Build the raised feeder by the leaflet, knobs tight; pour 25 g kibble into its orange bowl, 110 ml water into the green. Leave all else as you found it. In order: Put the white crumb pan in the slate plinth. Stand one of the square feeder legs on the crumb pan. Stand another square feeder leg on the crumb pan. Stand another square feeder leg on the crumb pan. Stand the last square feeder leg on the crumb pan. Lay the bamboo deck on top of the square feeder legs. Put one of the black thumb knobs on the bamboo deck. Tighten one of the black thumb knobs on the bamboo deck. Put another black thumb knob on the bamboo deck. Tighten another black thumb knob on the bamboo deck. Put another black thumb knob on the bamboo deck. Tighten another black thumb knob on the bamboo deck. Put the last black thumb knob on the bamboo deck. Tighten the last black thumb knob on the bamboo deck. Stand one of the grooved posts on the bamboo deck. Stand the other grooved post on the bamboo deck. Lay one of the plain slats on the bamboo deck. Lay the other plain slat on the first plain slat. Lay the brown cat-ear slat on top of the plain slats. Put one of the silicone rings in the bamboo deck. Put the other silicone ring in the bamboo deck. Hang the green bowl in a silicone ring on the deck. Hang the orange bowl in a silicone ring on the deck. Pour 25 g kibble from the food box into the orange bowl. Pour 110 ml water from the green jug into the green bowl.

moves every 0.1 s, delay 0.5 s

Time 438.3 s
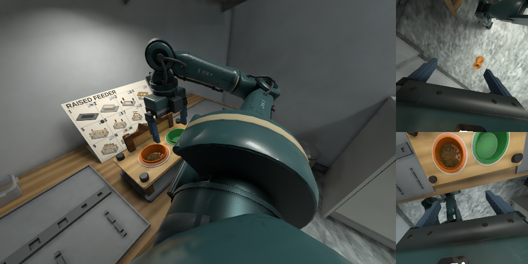C537 R482571342501600500562499579106e551545356 L421572147500600500599500487110e473546100 E427537

B480461510
B480460511
B480460511
B479460511
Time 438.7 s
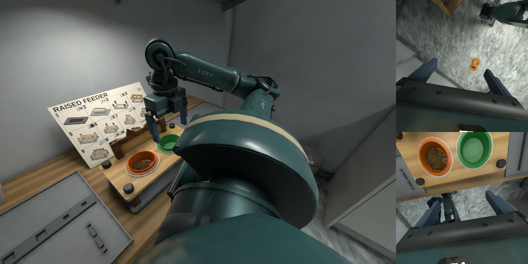C537 R482571342501600500562499579106e551545356 L421572147500600500599500487110e473546100 E427537

B479459511
B479459510
B479458511
B478458511
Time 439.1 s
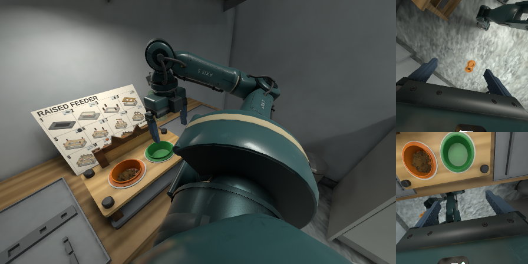C537 R482571342500600500561499579106e551545356 L421572147500600500599500487110e473546100 E427537

B478457511
B479458511
B479458511
B479458511
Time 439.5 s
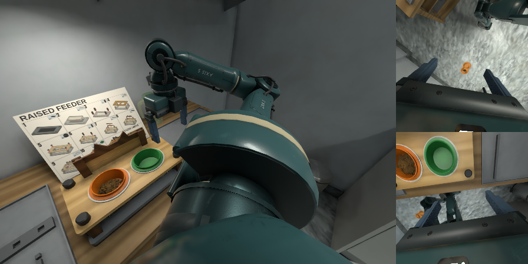C537 R482571342501600500561499579106e551545356 L421572147500600500599500487110e473546101 E427537

B478458511
B478458511
B479458511
B479458511
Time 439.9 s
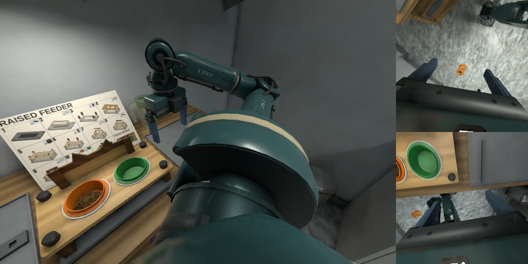C537 R482571342500600500561499579106e551545356 L421572147500600500599500487110e473546101 E427537

B479459511
B479460510
B480461510
B480461510
